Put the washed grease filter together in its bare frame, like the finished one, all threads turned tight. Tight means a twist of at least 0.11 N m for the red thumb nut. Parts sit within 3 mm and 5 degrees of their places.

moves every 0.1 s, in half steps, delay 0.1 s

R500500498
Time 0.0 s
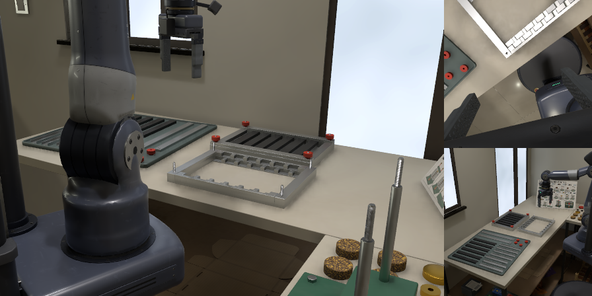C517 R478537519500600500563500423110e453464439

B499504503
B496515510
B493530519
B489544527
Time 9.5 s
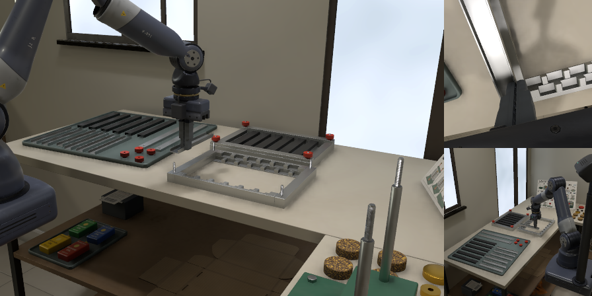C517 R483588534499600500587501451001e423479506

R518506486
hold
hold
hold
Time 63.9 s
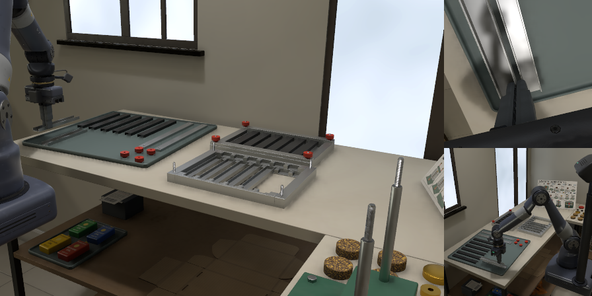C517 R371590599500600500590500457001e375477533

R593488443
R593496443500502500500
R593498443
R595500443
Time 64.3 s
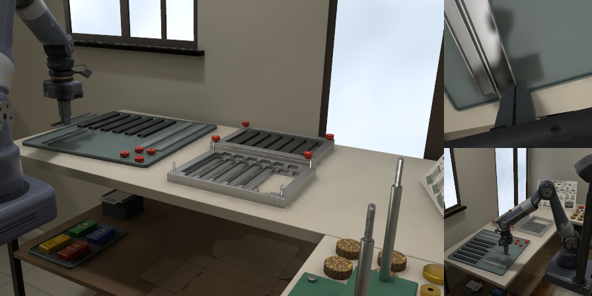C517 R393587586500600500590500456001e383473525

R595500443
R593500443500502500500
R593498443
R595498445
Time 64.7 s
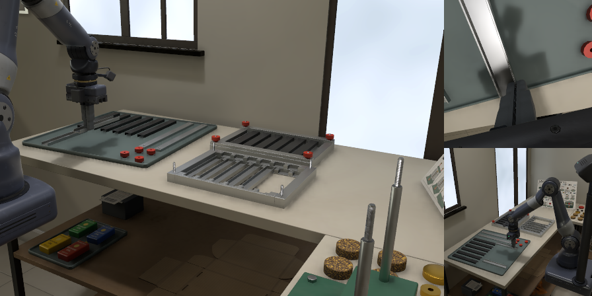C517 R414588575499600500590501456001e390471518

R593500445
R595500445
R595498445500502498500
R595498445
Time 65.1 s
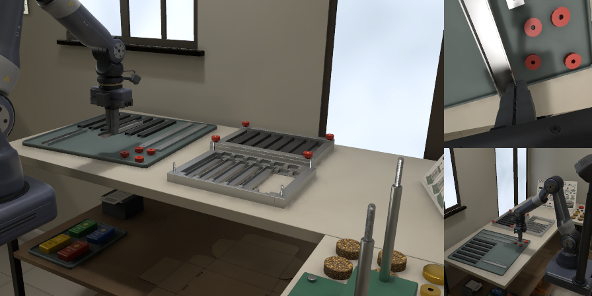C517 R432588565500600500590500455001e397471514

R595500443
R595500443498502500500
R593500445
R595500447
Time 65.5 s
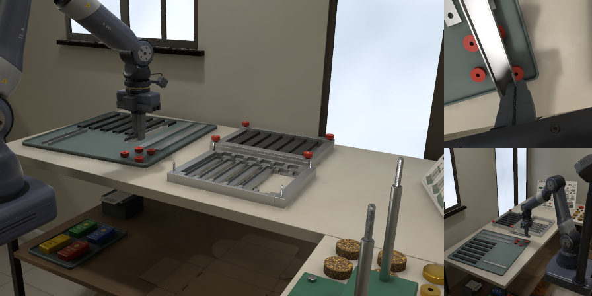C517 R452587553499600500589500454001e407473511

R595498445500502498500
R593498445
R593500445
R595500445
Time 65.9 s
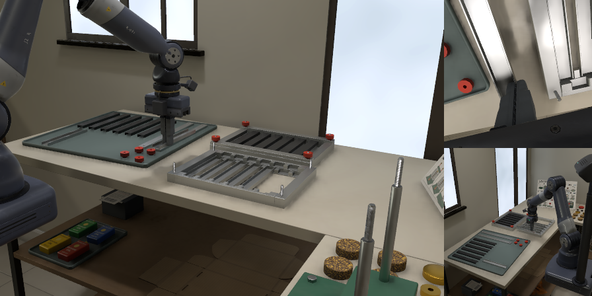C517 R475588539500600500588500453001e417477508

R593500445500502500500
R593500445
R593500445
R593498445
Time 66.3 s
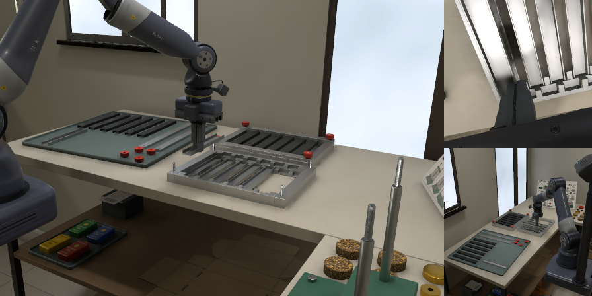C517 R496588528499600500588501453001e429483505

R593498443500502498500
R593500445
R593502445
R591506445
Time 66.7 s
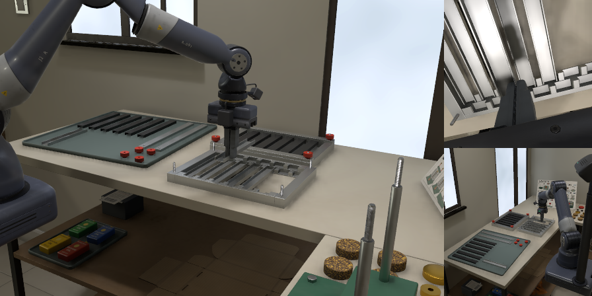C517 R514588518500600500588500452001e442493500

R579520451500502500500
R564536461
R540542478
R516536490
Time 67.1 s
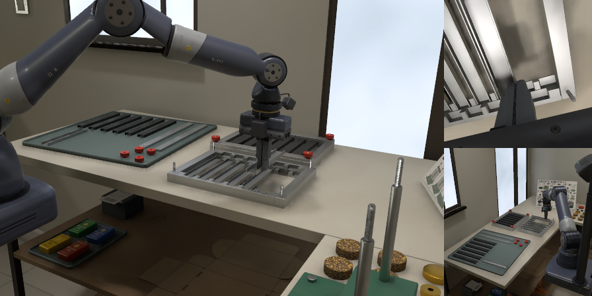C517 R530593508499600500587501451001e452507497

R502520498
hold
R498500500500500498500
hold
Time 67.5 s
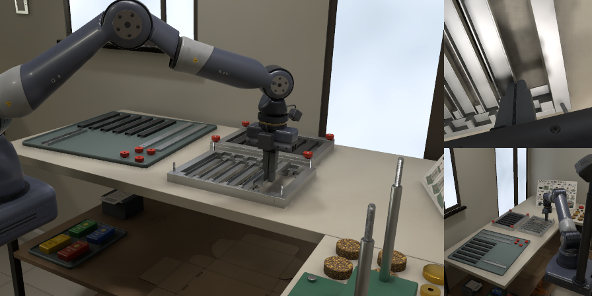C517 R531597507500600500587500451001e453508497

hold
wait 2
R496496500
R494496502
R496498502
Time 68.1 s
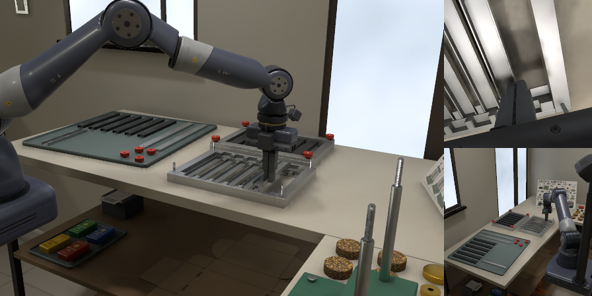C517 R531597508500600500587500451001e453507497

hold
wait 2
R498500500
R498504500
R498506500
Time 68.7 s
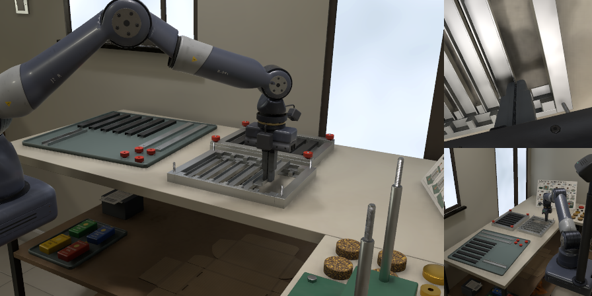C517 R531598508500600500587500451001e453508497

R498508498
R498510498
R500510500
R500510500
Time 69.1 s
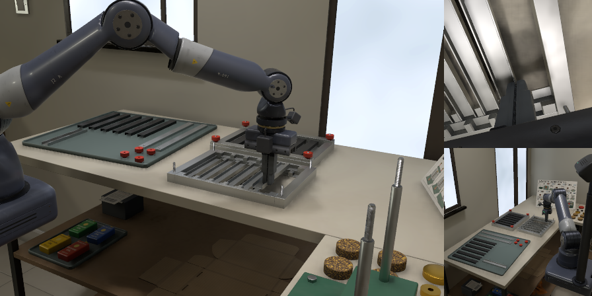C517 R531600508500600500587500451001e454509497

R498510500
R496508500
R498508500
R498510500
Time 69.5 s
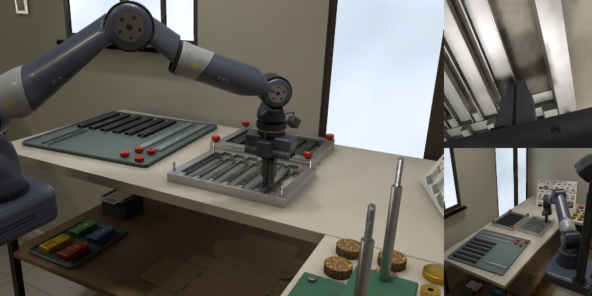C517 R531602508500600500587500451001e454510497

R498510500
R498506500
hold
hold
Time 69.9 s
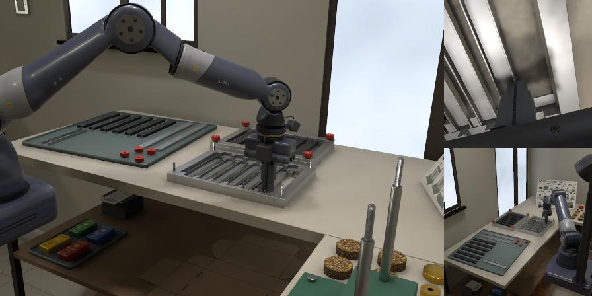C517 R531604508500600500587500451001e455510497

R498500500500500500510
R498500500500500500509
hold
hold
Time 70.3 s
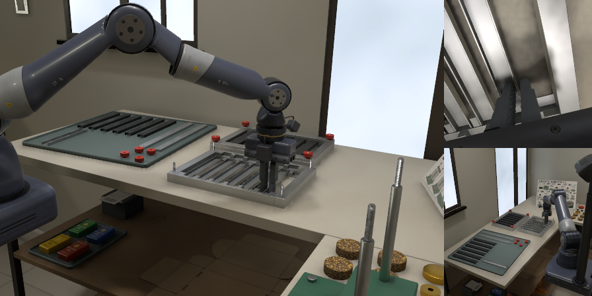C517 R531604508500600500587500451010e455511497

R498488500
R498466500
R488442506
R468424516
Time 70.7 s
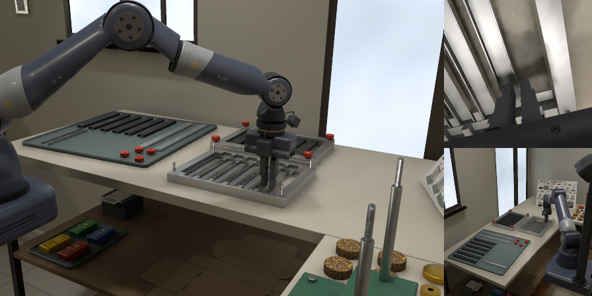C517 R529596509500600500587500451010e453507497

R444430529500500500503
R422454541
R407478551500498500500
R403492553
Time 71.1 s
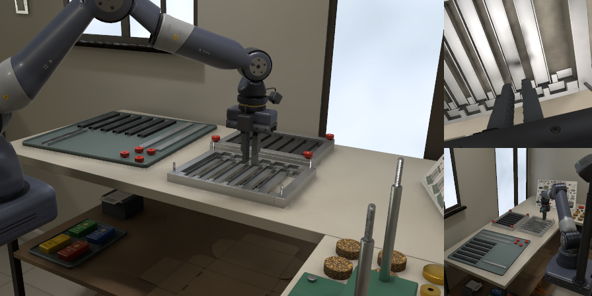C517 R512588518500600500588500452013e440492500

R401498553
R403498553
R401498553
R403498551500498502500
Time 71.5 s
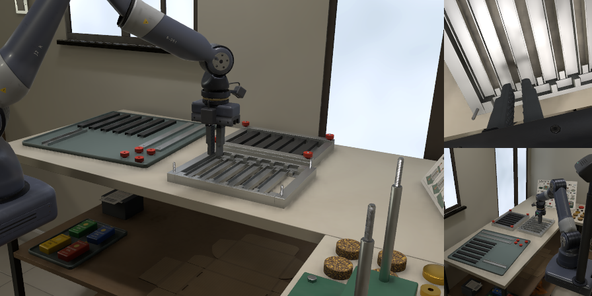C517 R491588529500600500588500452013e428482504

R401498553
R403498553500498500500
R403498551
R403500551
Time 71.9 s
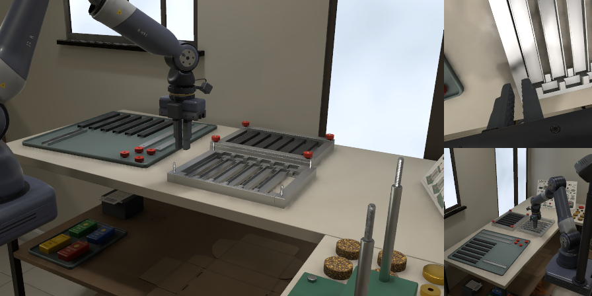C517 R473588539501600499588499453013e415476508

R403500553502498502500
R403498553
R403498551500498500500
R403498553
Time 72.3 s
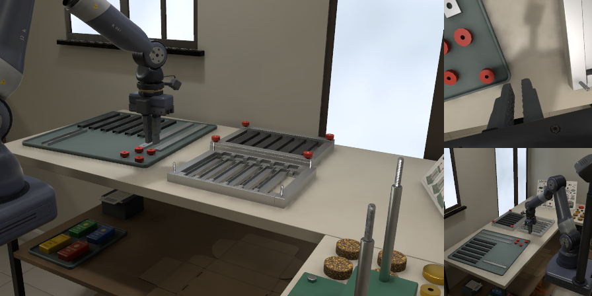C517 R452588550501600500589499454013e404472510

R403500553
R405500553
R405500551500498502500
R403498553
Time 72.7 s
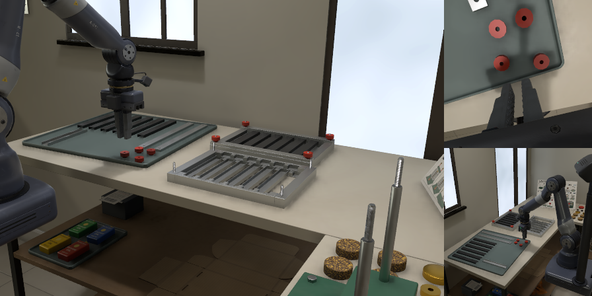C517 R431588562501600499589499455013e395470513

R405498553502498502500
R405498553
R405500553
R405500553
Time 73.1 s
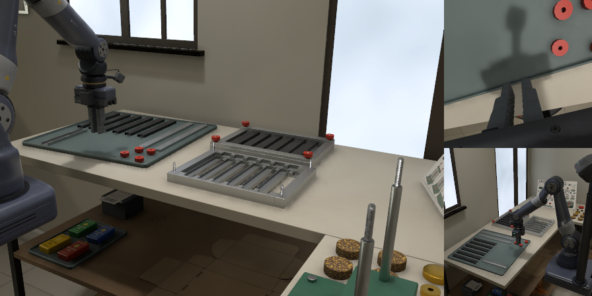C517 R407588575500600500590500456013e388470517

R405500553500498500500
R405498553
R405498553
R405500553
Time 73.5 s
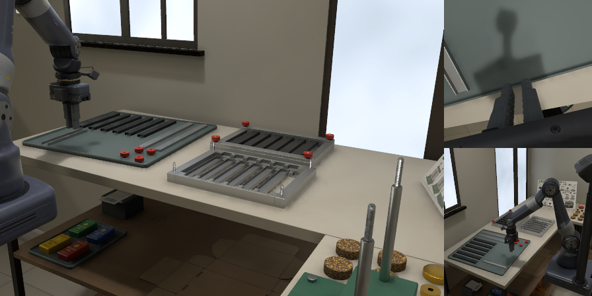C517 R389588584501600499590499456013e380472523

R409502551500498502500
R413504549
R430508539
R452514527
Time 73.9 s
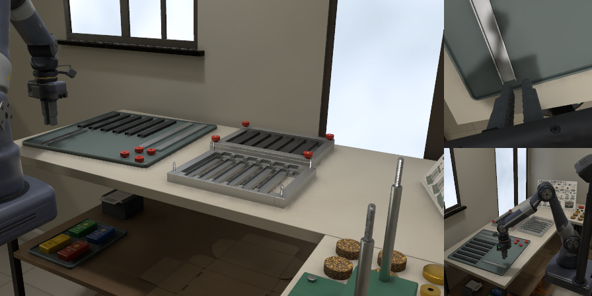C517 R370589594501600499590499457013e373475531

R474514514
hold
R500500500
hold
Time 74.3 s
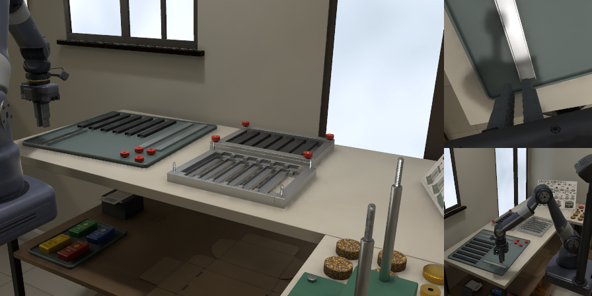C517 R367591597500600499590500457013e372477533

hold
hold
hold
R504498496
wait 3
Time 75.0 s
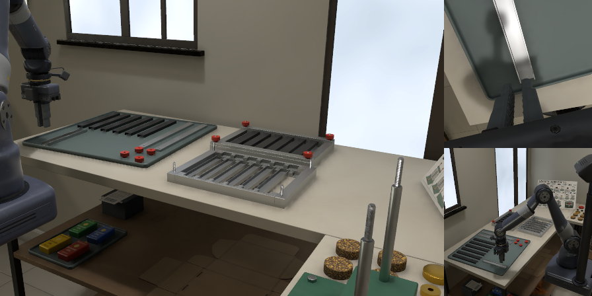C517 R367591596500600499590500457013e372477533

R510522514
R518546526
R516558522
R508554508
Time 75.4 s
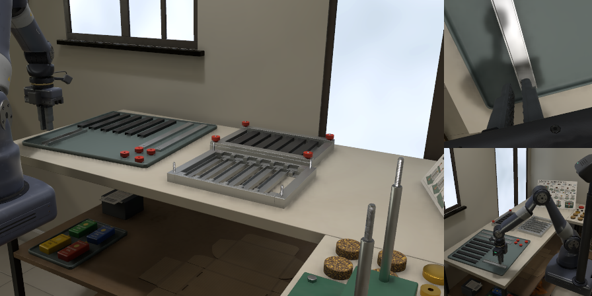C517 R369597600500600499590500457013e373482540

R502534500502500500500
R500514498
hold
hold
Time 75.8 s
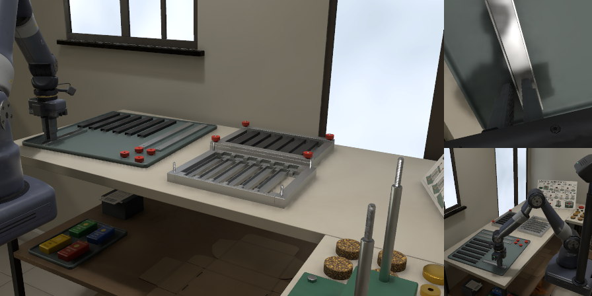C517 R369604601500600500590500457013e373484543

R502498496500500500487
hold
hold
hold
